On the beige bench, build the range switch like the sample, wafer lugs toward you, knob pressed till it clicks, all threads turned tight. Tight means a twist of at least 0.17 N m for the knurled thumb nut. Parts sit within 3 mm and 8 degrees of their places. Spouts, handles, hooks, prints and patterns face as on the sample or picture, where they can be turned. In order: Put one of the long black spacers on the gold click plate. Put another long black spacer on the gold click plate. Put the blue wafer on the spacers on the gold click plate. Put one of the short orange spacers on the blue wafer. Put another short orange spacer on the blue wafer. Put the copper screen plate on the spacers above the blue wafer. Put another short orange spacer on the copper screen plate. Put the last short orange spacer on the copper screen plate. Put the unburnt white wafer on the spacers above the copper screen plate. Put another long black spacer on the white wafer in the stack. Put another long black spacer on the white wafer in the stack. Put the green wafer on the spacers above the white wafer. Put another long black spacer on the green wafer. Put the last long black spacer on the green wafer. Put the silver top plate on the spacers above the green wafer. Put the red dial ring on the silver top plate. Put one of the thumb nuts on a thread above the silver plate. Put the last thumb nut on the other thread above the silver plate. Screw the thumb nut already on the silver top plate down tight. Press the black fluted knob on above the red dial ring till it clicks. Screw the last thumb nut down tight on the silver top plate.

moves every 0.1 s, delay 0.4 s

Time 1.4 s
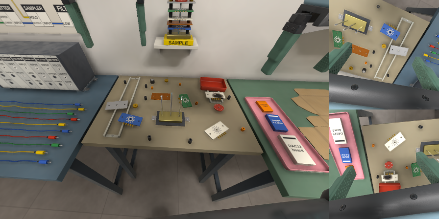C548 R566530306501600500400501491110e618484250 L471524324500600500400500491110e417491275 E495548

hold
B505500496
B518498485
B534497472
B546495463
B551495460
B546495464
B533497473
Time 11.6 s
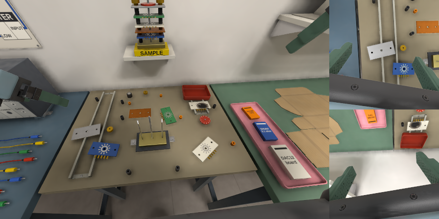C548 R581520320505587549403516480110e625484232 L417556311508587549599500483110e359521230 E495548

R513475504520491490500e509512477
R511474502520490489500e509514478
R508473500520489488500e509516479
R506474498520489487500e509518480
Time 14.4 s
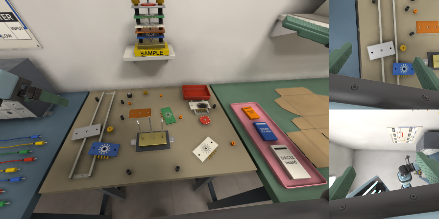C548 R548499306408486536495596526110e646537236 L417556311508587549599500484110e359521230 E495548

R489545501504494474500e492490521
R494543504504496475500e493489518
R499540506504498475500e492487517
R503537509504499476500e492487516
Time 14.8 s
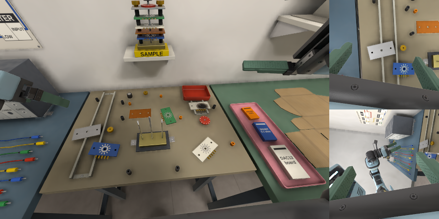C548 R537516304404514524521592532110e644536244 L417556311508587549599500484110e359521230 E495548

R507533511505500477500e492485513
R510530512505502477500e492485512
R513526513506503478500e492484510
R515522514506503480500e493486508
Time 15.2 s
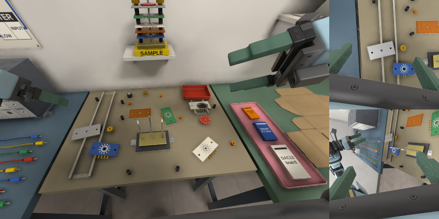C548 R534536306416551520554574540110e640529254 L417556311508587549599500484110e359521230 E495548

R516517514505503481500e493486508
R517514514505504482500e494488507
R517510514506504484500e493488506
R516508513506504486500e494489504
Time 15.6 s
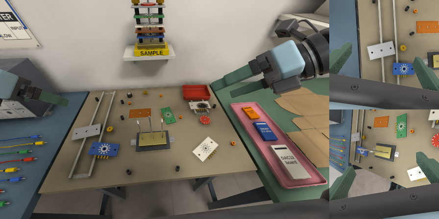C548 R539549312437573527576549543110e637523258 L417556311508587549599500484110e359521230 E495548

R515505512505504487500e494489504
R514503511505504488500e495489503
R513501510504504490500e496490502
R511501508504503492500
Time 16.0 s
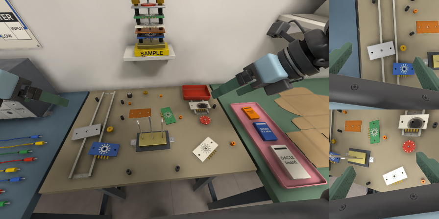C548 R546554318459584536587525542110e634518260 L417556311508587549599500484110e359521230 E495548

R510501506503502493500
R507500505502502495500
R505499504502502497500
R503500502501501498500
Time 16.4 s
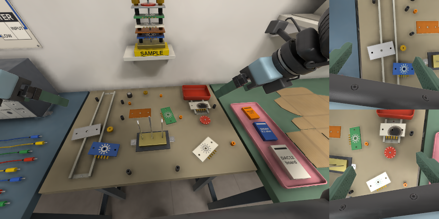C548 R552556322475587543592508538110e632514262 L417556311508587549599500484110e359521230 E495548

hold
R500500500
hold
hold
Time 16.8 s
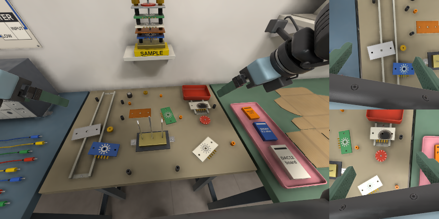C548 R554556324482587547594501535110e632514262 L417556311508587549599500484110e359521230 E495548

E504494
E513478
E521464
E521464
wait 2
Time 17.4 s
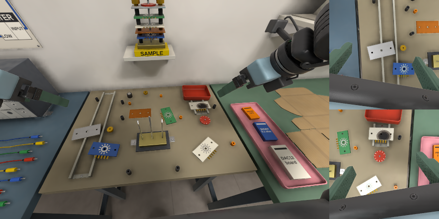C547 R555556324483587547594500534110e632514261 L418556311509587549599500483110e359521231 E495547

hold
hold
hold
hold
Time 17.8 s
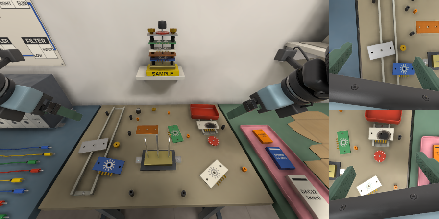C540 R562559318486587548596500527110e634516250 L424559315512587548597500475110e360524240 E500540

hold
E500504
E500512
E500518
E500515
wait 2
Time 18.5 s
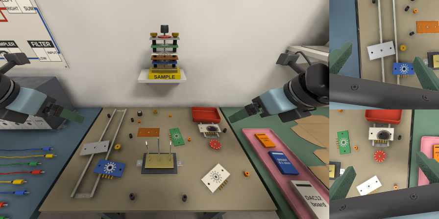C540 R563559317487587548596500527110e634516249 L425558316513587548597500475110e360524241 E500540

hold
hold
hold
hold
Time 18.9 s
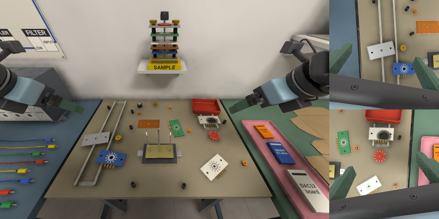C543 R563557318487587548596500527110e634515249 L425557317513587548597500475110e360523242 E500543

R495502498500500500460
R487505495500500500460e497501508
R476509490500500500460e493505517 L500500500
R466513486500500500460e489506525
R458516483501500500460e482507534
R454517481501500501461e475506538
R452518480e468498538
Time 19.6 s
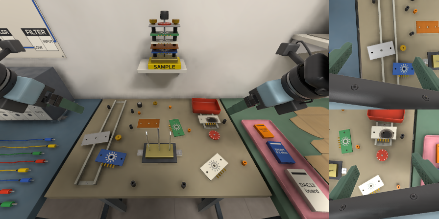C543 R559559316487587548596500527089e633515251 L425557317512587548597500475110e360523242 E500543

R453518480e463491536
R453517480e456490536
R453518480e451494536
R452518480e446496534
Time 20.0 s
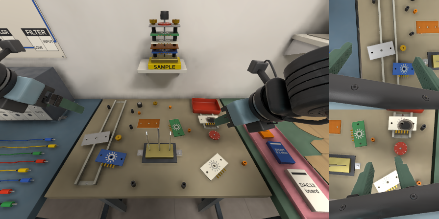C543 R539567308487586549596500526028e621517268 L425557317512587548597500475110e360523242 E500543

R453518480e443496529
R453518480e440499525
R453518480e439503521
R453518480e438505516
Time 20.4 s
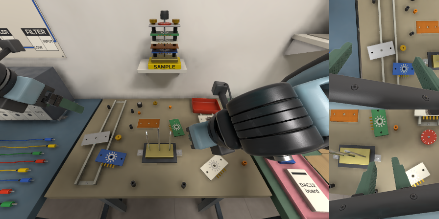C543 R521574300487587548596500526028e606514280 L425557317512587548597500475110e360523242 E500543

R453518480500499501500e440508511
R453518480e440511506
R454518480e442513502
R459519482e448513498
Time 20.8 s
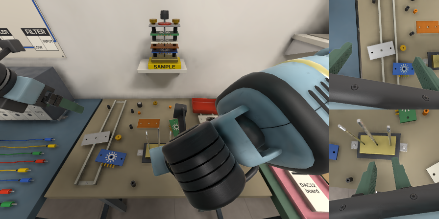C543 R498582291487587548597499526028e573514293 L425557317512587548597500475110e360523242 E500543

R466519485e458511496
R480517491e474510497
R492514496e489510500
R499508499
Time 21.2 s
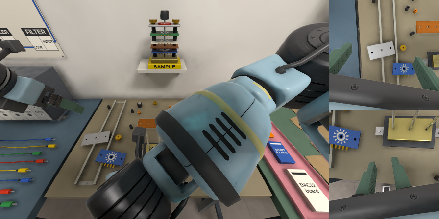C543 R479590283487587548596500527028e549519294 L425557317512587548597500475110e360523242 E500543

hold
hold
R500500500
R500501500
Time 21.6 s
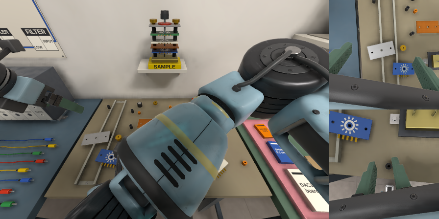C543 R474596280487587548596500527028e541523293 L425557317512587548597500475110e360523242 E500543

R501505501
R503509502
R503515502
R502519501
R501517500
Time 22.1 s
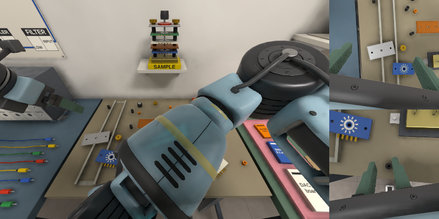C543 R474597280487587548596500527028e541524293 L425557317513587548597500475110e360523242 E500543

R500511500
R500506500
hold
hold
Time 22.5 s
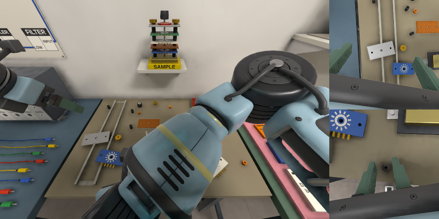C543 R475603281487587548596500527028e541527294 L425557317512587548597500475110e360523242 E500543

R500500499500500500472
hold
R500500500
hold
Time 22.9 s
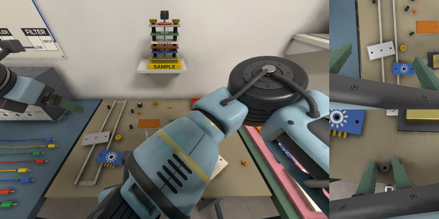C543 R475606281487587548596500527028e541529294 L425557317513587548597500475110e360523242 E500543

hold
hold
R500494500 L504504502500501500460
R501486501e504489499 L510509505500502500460e502505510
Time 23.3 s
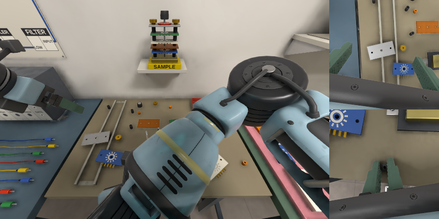C543 R475606281487587548596500527013e540529294 L425557317513587548597500475110e360523242 E500543

R508476505e514481500 L518517510500503500460e506508520
R516468510500499500500e527478501 L526524515500505500460e509508527
R525464517500498500500e540477501 L533529519500506500460
R531465521500498500500e551476500 L536532520500507499460
R534465523500498500500 L537533521501508499460
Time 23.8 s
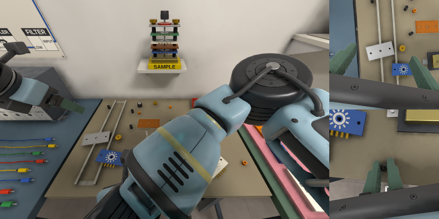C543 R475601281487587548596500527013e543525294 L427560318513587548596500473081e361524246 E500543

R534465522500497499500 L536533521501508500474
R534465522500497499500 L536534520500507500500
R534466523500498500500 L536534519500507500500
R531469523500498500500 L531532517500506500500e523510527
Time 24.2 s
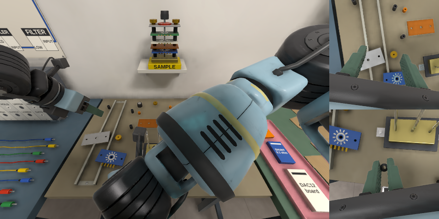C543 R486586288485586548596500529013e563515294 L441573326518587546593500464047e368526260 E500543

R525475522 L525530514500505499500e520508521
R513487519500499499500 L514523509501503499500e512509513
R502499515 L505516503e505508504
R498504508 L500508500
